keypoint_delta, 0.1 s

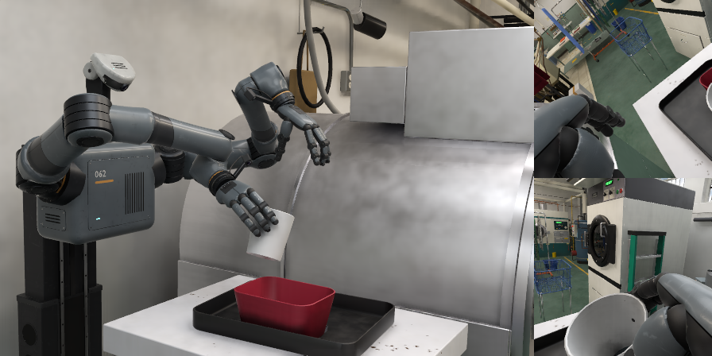R 6 270 1362, 63 75 -17, 7 -28 -96, 76, tips 16 3 124, 28 97 125, 6 94 125, -17 91 121. L 81 139 1547, 0 100 0, -83 0 55, 96, tips 17 13 122, 29 -106 123, 6 -107 125, -18 -107 121. Camera 470, 0 12 99, 100 -2 0

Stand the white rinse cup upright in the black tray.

R490521521523473499509499523t502525499i499483502m500493500r500501500 L500500500
